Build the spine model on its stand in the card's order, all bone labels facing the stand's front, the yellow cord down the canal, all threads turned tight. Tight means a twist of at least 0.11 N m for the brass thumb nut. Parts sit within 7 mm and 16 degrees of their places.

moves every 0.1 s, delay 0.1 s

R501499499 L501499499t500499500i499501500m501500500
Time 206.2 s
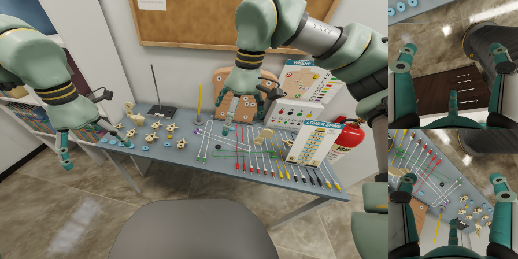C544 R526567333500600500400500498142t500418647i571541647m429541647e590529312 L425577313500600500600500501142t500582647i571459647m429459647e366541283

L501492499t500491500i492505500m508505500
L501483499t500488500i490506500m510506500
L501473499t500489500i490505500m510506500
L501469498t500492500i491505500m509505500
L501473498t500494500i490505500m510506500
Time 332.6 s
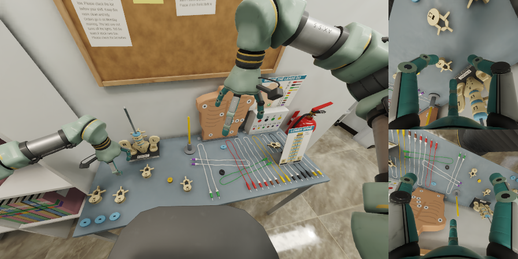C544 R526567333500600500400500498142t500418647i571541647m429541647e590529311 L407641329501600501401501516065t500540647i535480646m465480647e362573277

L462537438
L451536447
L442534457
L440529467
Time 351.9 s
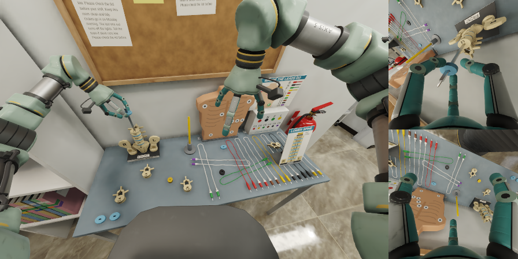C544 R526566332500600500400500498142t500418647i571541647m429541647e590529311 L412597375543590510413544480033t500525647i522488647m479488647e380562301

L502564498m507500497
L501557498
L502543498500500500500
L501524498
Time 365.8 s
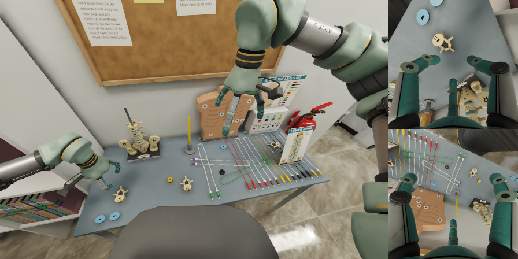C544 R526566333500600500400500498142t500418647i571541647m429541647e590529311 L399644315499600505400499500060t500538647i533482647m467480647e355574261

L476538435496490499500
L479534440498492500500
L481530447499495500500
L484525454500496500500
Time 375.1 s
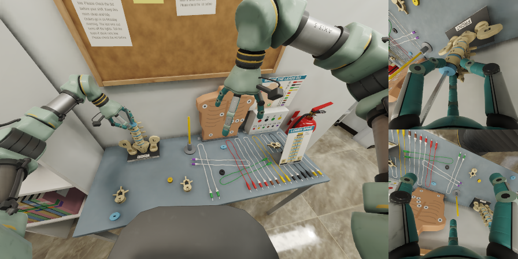C544 R526566332500600500400500498142t500418647i571541647m429541647e590529311 L411614375537592509409538482033t500524646i521487646m478487647e380570300

Li506494499m494494498
L502498499i506495500m494495500
Li505499501m495499501
Li503501501
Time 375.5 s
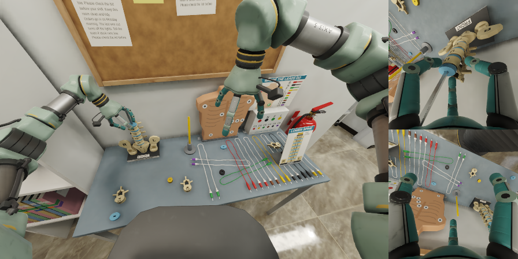C544 R526566332500600500400500498142t500418647i571541647m429541647e590529311 L411615375537592508409538482051t500534646i527481646m473481645e380570300

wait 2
L495495497
L485488495
L478482487499501503500
L479480475499502508500
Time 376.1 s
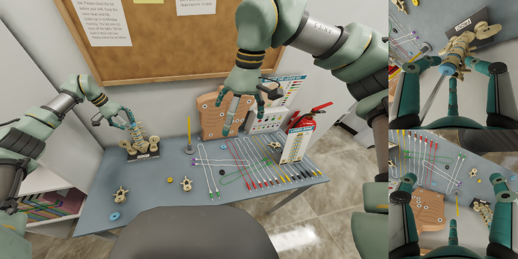C544 R526566332500600500400500498142t500418647i571541647m429541647e590529311 L410614375537592509409538482053t500534646i530482646m470482646e379569300

L487490460499507515500
L498507445498514522500
L506525435498520526500
L510535430497525525500
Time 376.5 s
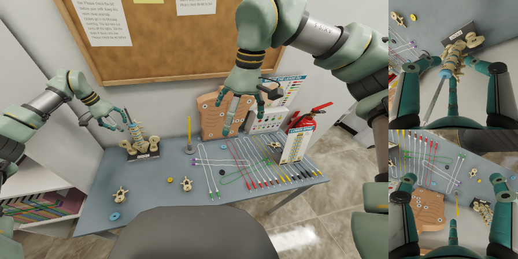C544 R526566332500600500400500498142t500418647i571541647m429541647e590529311 L404610365525597506404526488053t500534646i530482646m470482646e373565293

L510540428498524520500
L510541427498520512500
L508543427499514506500
L507544428499508502500
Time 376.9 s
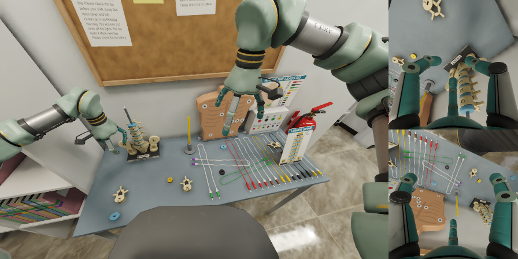C544 R526566333500600500400500498142t500418647i571541647m429541647e590529311 L406622343502600501401502512053t500534646i530482646m470482646e365568284

L506546430
L506548432
L504552437
L502557443
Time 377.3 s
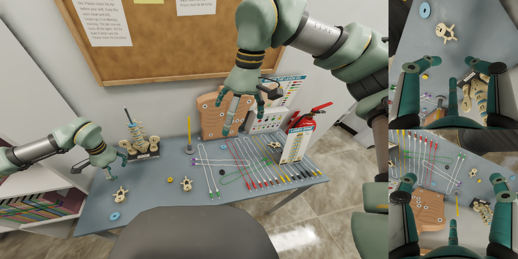C544 R526566333500600500400500498142t500418647i571541647m429541647e590529312 L408637321500600500402500519053t500534646i530482646m470482646e359573271

L499556455
L496551469
L496538482
L497523492
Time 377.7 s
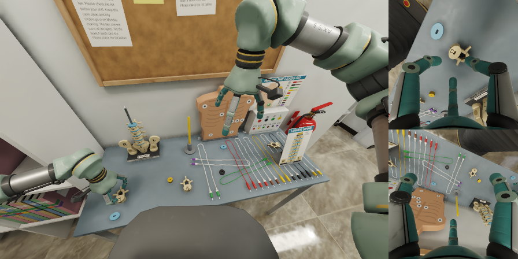C544 R526566333500600500400500498142t500418647i571541647m429541647e590529312 L408655306500600500402500519053t500534646i530482646m470482646e356579261

hold
hold
hold
hold
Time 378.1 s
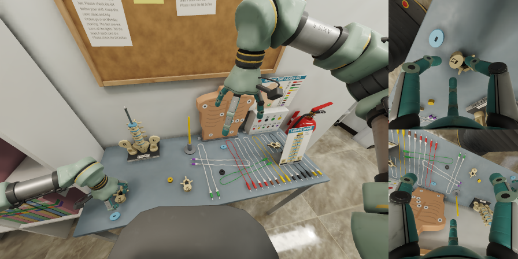C544 R526566333500600500400500498142t500418647i571541647m429541647e590529312 L407661304501600500402501519053t500534646i530482646m470482646e356581260

hold
hold
L500498499
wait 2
L501509500
L500519501500501501500
L500524501
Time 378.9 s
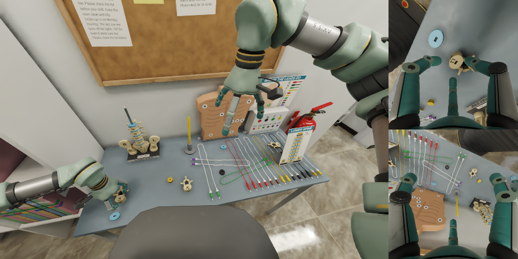C544 R526566333500600500400500498142t500418647i571541647m429541647e590529312 L406663305501600500402501519053t500534646i530482646m470482646e356581260

L500521500
L501515499
L502511497
L503508494
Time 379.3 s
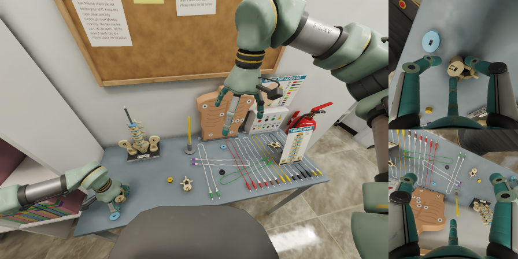C544 R526566333500600500400500498142t500418647i571541647m429541647e590529311 L406670305500600499402500520053t500534646i530482646m470482646e358585261

L504505492
hold
hold
L501499498
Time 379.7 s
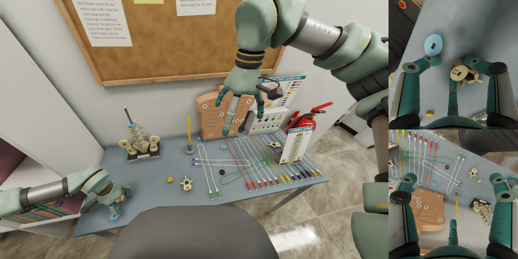C544 R526566333500600500400500498142t500418647i571541647m429541647e590529312 L407672303500600500402500520053t500534646i530482646m470482646e358586260

hold
hold
Lt500495500i496503500m503503500
hold
hold
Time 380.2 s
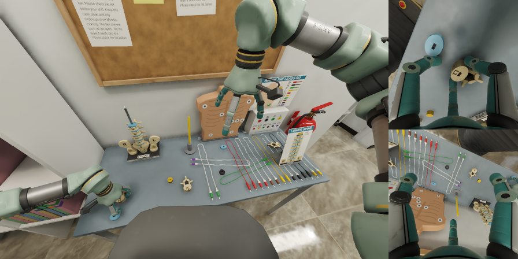C544 R526566333500600500400500498142t500418647i571541647m429541647e590529312 L407672303500600500402500520049t500532647i528484646m471483646e358586260

Lt500496499i496503499m505503499
Lt500487495i485509493m517510493
Lt500478490i475514486m527517486
L501492499t500477490i476513486m527519485
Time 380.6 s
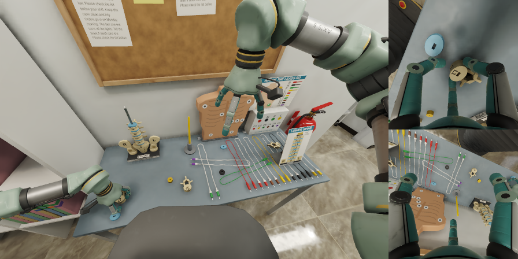C544 R526566333500600500400500498142t500418647i571541647m429541647e590529312 L407672303500600500402500520038t500529646i518490643m476482645e358586260

L501479500t500477491i486508493m522522487
L503460505501500500500t500480492i492504497m517522489
L505442513t500481493i495502499m515522491
L507429519501501500500t500483494i497501499m512522492
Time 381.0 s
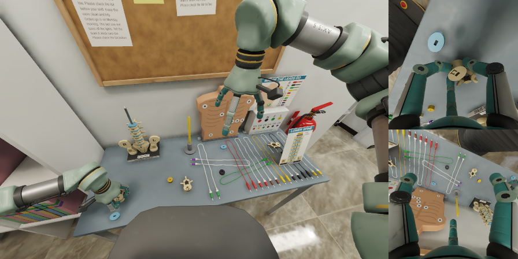C544 R526566333500600500400500498142t500418647i571541647m429541647e590529312 L407665304500600500402500520030t500529646i511494640m479481645e357584260

L508423523501502500500t500486495i499500500m509521493
L509420524502503500500t500487496i501499501m508519494
L509419525502503501500t500489496i504498502m506517495
L510419525503503501500t500490497i505497503m505516496
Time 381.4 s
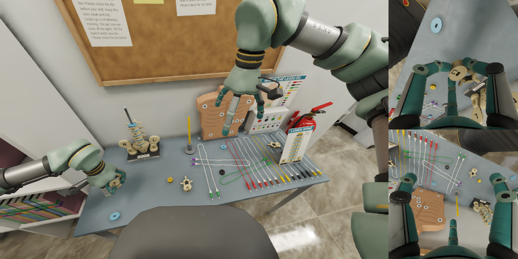C544 R526566333500600500400500498142t500418647i571541647m429541647e590529312 L409641311500600502402499522032t500530646i511493641m476483646e356576264

L509419526503503501500t500490497i504498502m505513497
L509420528503503500500i502499501
L509420530502503500500
L509422533502504500500
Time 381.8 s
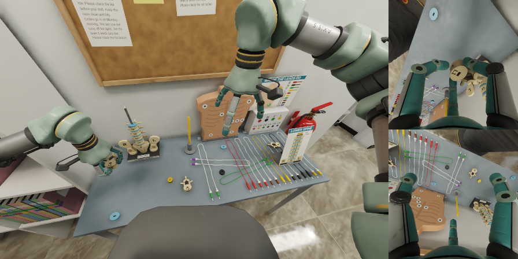C544 R526566333500600500400500498142t500418647i571541647m429541647e590529312 L412616320499600505403498525036t500530647i515491643m473484646e358568271

L509424537502504501500
L508428543502504501500
L508432549502503501500
L507439556501503501500
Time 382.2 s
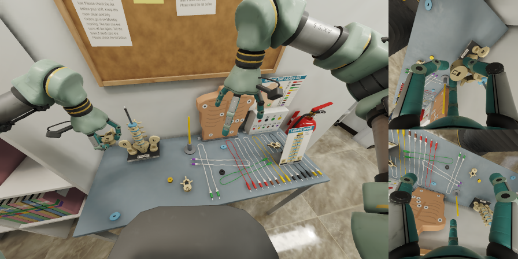C544 R526566333500600500400500498142t500418647i571541647m429541647e590529311 L414593332499600507404497529036t500530647i515491643m473484646e363557282

L506446563
L505455569501502501500
L503465573
L502476569501501501500
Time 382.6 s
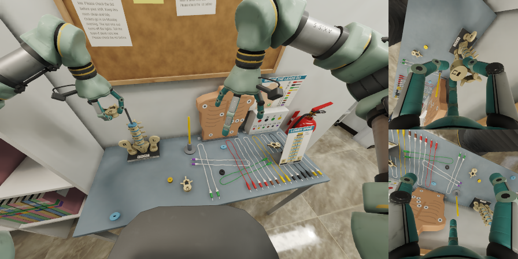C544 R526566333500600500400500498142t500418647i571541647m429541647e590529311 L416577353499600507405497531036t500530647i515491643m473484646e374543294

L501485561
L500492544
L500496525
hold
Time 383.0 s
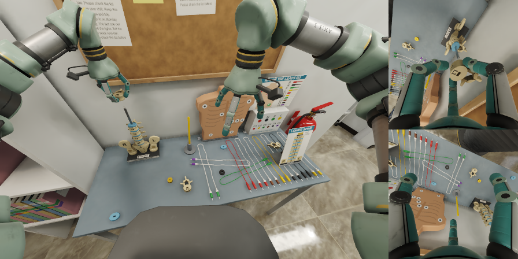C544 R526567332500600500400500498142t500418647i571541647m429541647e590529311 L416572371499600507405497532036t500530647i515491643m473484646e388536305

hold
hold
L500500499501500500500
hold
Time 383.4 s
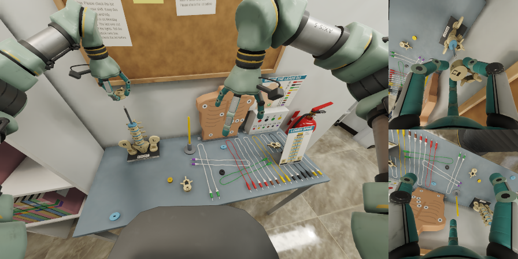C544 R526566332500600500400500498142t500418647i571541647m429541647e590529311 L416572373498600508405496532036t500530647i515491643m473484646e391535306

hold
L500510499498501499500
L499521498496502499500
L499528498495502499500
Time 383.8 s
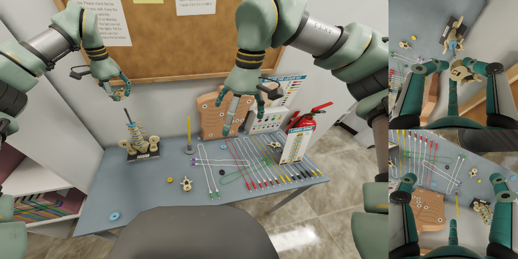C544 R526566332500600500400500498142t500418647i571541647m429541647e590529311 L416573373499600507405497532036t500530647i515491643m473484646e390536306

L499528499497502499500
L500524499
L501520498
L501519498t500491497m508511496
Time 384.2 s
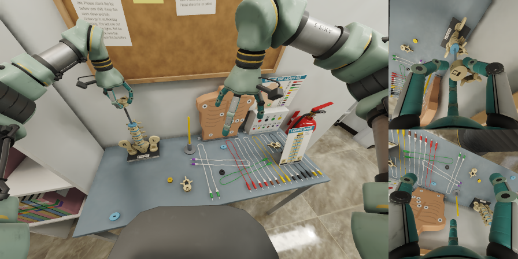C544 R526566332500600500400500498142t500418647i571541647m429541647e590529311 L415582373500600504406499534036t500530647i515491643m473484646e390541307

L501521498501500500500
L501527498506500501500
L501533497512500503500
L501534496518500504500
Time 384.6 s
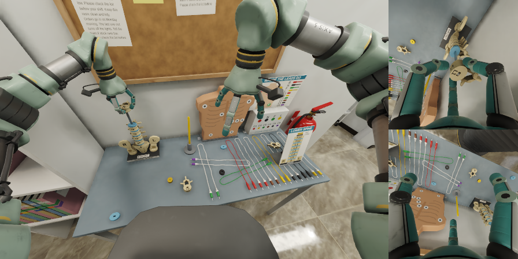C544 R526566332500600500400500498142t500418647i571541647m429541647e590529311 L416590373500600506406497534036t500530647i515491643m473484646e388546307

L501534496522500504500
L501535496522500503500
L501537496520500503500
L502535496514500502500
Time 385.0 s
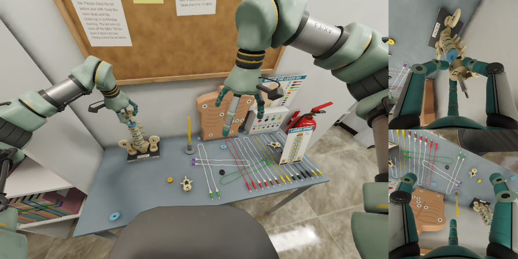C544 R526566332500600500400500498142t500418647i571541647m429541647e590529311 L415601373495596528406486532036t500530646i515491643m473485646e379558301

L502529497
L501518498
hold
hold
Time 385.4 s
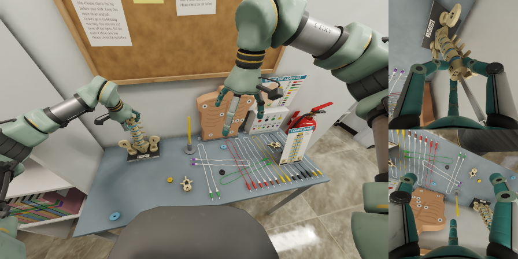C544 R526566332500600500400500498142t500418647i571541647m429541647e590529311 L416610373494593537407481531036t500529646i515491643m473485646e376567297

hold
L501500498t500493498m507508497
Lt500498499m503503499
Lt500501500m499500500
Lt500502500i502499500m498499500
Lt500503500i504498500m498499500
Lt500504500i505497500m497498500
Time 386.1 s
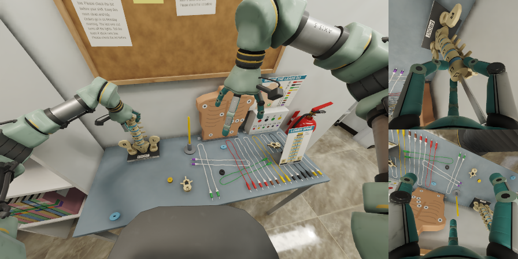C544 R526566332500600500400500498142t500418647i571541647m429541647e590529311 L416611373494593537407482531040t500532646i516491643m471484646e375567297

Lt500506500i512493502m496497500
Lt500503500i512493503m497498500
Li510494503m499499500
Li506497502
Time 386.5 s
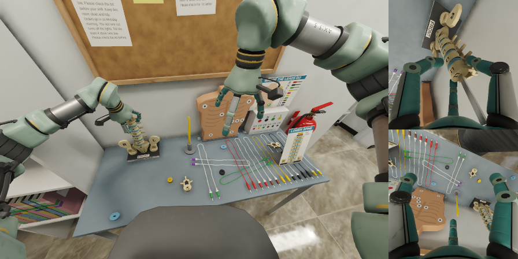C544 R526566332500600500400500498142t500418647i571541647m429541647e590529311 L416611373494593537407482531055t500537646i527484645m467482646e375567296

Li503498501
hold
L501497497
L503491487
L504486474
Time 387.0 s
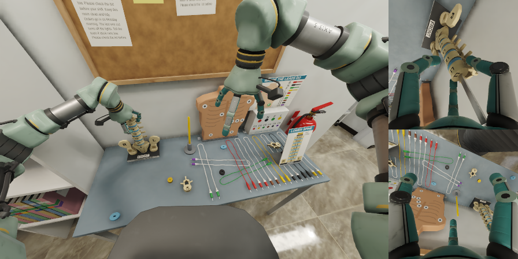C544 R526566332500600500400500498142t500418647i571541647m429541647e590529311 L416611373494593537407482531058t500537646i531482647m467482646e375567296

L502494456498504501500
L498509441495510503500
L493527432491519505500
L490539430487527507500
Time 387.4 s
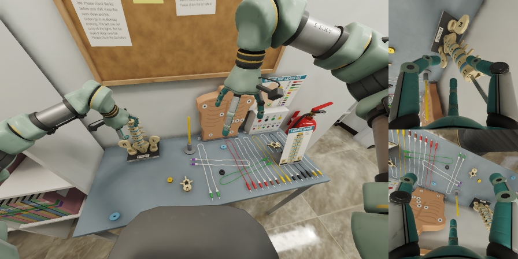C544 R526566332500600500400500498142t500418647i571541647m429541647e590529311 L416610359494593535409481536058t500537646i531482647m467481646e370566291

L488544431483536507500
L488547433481542507500
L488546435481547506500
L489546436482549505500
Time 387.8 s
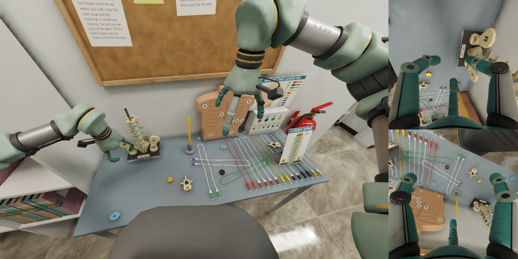C544 R526566333500600500400500498142t500418647i571541647m429541647e590529311 L412625338497598520431483571058t500537646i531482647m467481646e363569280

L489546436484550503500
L489547435487550502500
L488549433490548501500
L488549433494545500500
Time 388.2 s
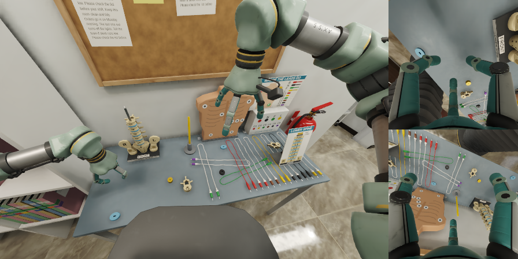C544 R526566333500600500400500498142t500418647i571541647m429541647e590529311 L408640317500600504479496598058t500537646i531482647m467481646e358570269

L488546436496537500500
L490542441498528500500
L491537447499519500500
L493532455500513500500
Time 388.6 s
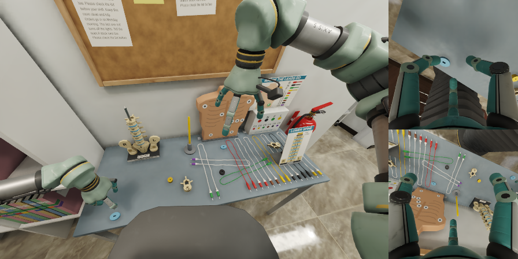C544 R526566333500600500400500498142t500418647i571541647m429541647e590529312 L404655298500600500518500598058t500537646i531482647m467481646e354572258

L495521469
L498511482500504500500
hold
hold
